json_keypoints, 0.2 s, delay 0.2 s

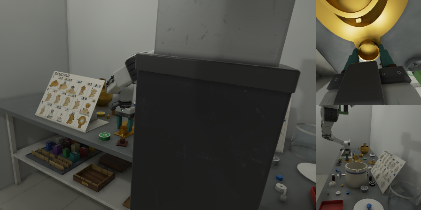R 439 527 35, 0 0 -100, 0 -100 0, 58. Base. Camera -372 -53 469, 86 42 -28, 46 -89 9
{"arm": {"points": [438.9, 527.5, 154.7, 438.9, 565.9, 34.6, 439.1, 488.0, 34.9]}, "base": [0.0, 0.0, 0.000]}

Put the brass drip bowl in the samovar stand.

{"arm": {"points": [438.9, 527.8, 153.9, 438.9, 573.7, 33.7, 439.2, 480.9, 34.1]}, "base": [0.2, 0.1, 0.000]}
